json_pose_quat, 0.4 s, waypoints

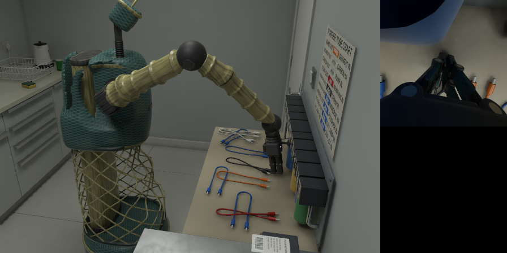R 872 -273 852, 20 -7 -98, -29 -96 1, 5. Base. Camera 691 -1679 1688, -15 90 -41, 99 16 0
{"arm": {"position": [0.872, -0.273, 0.852], "rotation": [0.018, 0.984, -0.144, 0.105], "gripper": 0.005}, "base": [0.000, 0.000, 0.000]}

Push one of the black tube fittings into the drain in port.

{"arm": {"position": [0.871, -0.276, 0.862], "rotation": [0.021, 0.980, -0.170, 0.104], "gripper": 0.000}}
